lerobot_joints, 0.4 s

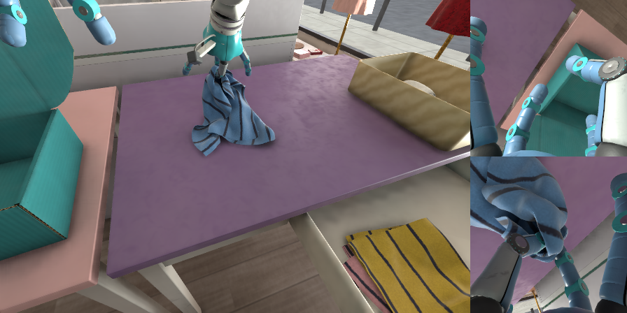R joints 74 21 -77 58 59 -56 61, 645 -80 934, 47 9 -88, 88 -5 47, 0, tips 0 -5 124, 76 0 122, 0 9 124, -75 0 122. L joints 75 42 -56 118 89 -103 83, 366 124 1093, 1 1 -100, -100 9 -1, 28, tips 0 31 123, 76 0 122, 0 -10 123, -75 0 122. Torso joints 540. Base. Head -12 45. Camera 156 -17 1136, 69 -15 -71, -21 -98 0
{"right_j1.pos": 73.7, "right_j2.pos": 21.4, "right_j3.pos": -77.1, "right_j4.pos": 57.8, "right_j5.pos": 59.0, "right_j6.pos": -56.3, "right_j7.pos": 60.8, "right_grip.pos": 0, "right_thumb_x.pos": 0.0, "right_thumb_y.pos": -4.5, "right_thumb_z.pos": 123.6, "right_index_x.pos": 75.7, "right_index_y.pos": 0.0, "right_index_z.pos": 121.7, "right_middle_x.pos": 0.0, "right_middle_y.pos": 8.6, "right_middle_z.pos": 124.4, "right_ring_x.pos": -75.4, "right_ring_y.pos": 0.0, "right_ring_z.pos": 122.1, "left_j1.pos": 74.6, "left_j2.pos": 42.2, "left_j3.pos": -56.5, "left_j4.pos": 118.0, "left_j5.pos": 88.9, "left_j6.pos": -103.4, "left_j7.pos": 83.3, "left_grip.pos": 22, "left_thumb_x.pos": 0.0, "left_thumb_y.pos": 31.5, "left_thumb_z.pos": 122.8, "left_index_x.pos": 75.6, "left_index_y.pos": 0.0, "left_index_z.pos": 121.7, "left_middle_x.pos": 0.0, "left_middle_y.pos": -10.1, "left_middle_z.pos": 123.0, "left_ring_x.pos": -75.2, "left_ring_y.pos": 0.0, "left_ring_z.pos": 121.7, "t1.pos": 539.7, "forward.pos": 0.0, "left.pos": 0.0, "turn_left.pos": 0.0, "pan.pos": -12.1, "tilt.pos": 44.9}

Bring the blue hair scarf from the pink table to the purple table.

{"right_j1.pos": 72.2, "right_j2.pos": 13.5, "right_j3.pos": -78.2, "right_j4.pos": 41.4, "right_j5.pos": 59.4, "right_j6.pos": -46.4, "right_j7.pos": 54.8, "right_grip.pos": 0, "right_thumb_x.pos": 0.0, "right_thumb_y.pos": 21.1, "right_thumb_z.pos": 103.6, "right_index_x.pos": 75.9, "right_index_y.pos": 0.0, "right_index_z.pos": 121.6, "right_middle_x.pos": 0.0, "right_middle_y.pos": -27.4, "right_middle_z.pos": 92.9, "right_ring_x.pos": -75.3, "right_ring_y.pos": 0.0, "right_ring_z.pos": 122.1, "left_j1.pos": 74.5, "left_j2.pos": 42.2, "left_j3.pos": -56.6, "left_j4.pos": 118.0, "left_j5.pos": 88.7, "left_j6.pos": -103.3, "left_j7.pos": 83.2, "left_grip.pos": 23, "left_thumb_x.pos": 0.0, "left_thumb_y.pos": 30.8, "left_thumb_z.pos": 123.3, "left_index_x.pos": 75.8, "left_index_y.pos": 0.0, "left_index_z.pos": 121.8, "left_middle_x.pos": 0.0, "left_middle_y.pos": -9.6, "left_middle_z.pos": 123.1, "left_ring_x.pos": -75.9, "left_ring_y.pos": 0.0, "left_ring_z.pos": 121.6, "t1.pos": 540.9, "forward.pos": 0.0, "left.pos": 0.0, "turn_left.pos": 0.0, "pan.pos": -12.1, "tilt.pos": 44.9}
